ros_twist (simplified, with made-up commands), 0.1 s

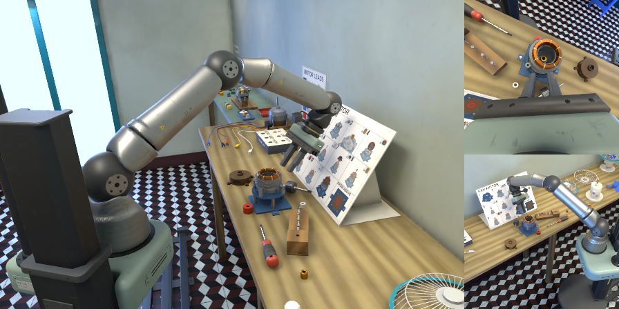R 460 -338 123, -27 52 -81, 61 74 27, 23. Base. Camera -613 -518 610, 88 29 -38, 29 -95 -7

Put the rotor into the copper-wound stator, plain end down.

twist: {linear: {x: 0.024, y: -0.010, z: -0.028}, angular: {x: -0.07, y: -0.09, z: -0.69}}
gripper: {position: 0.023}
cmd_vel: {linear: {x: 0.000, y: 0.000}, angular: {z: 0.00}}
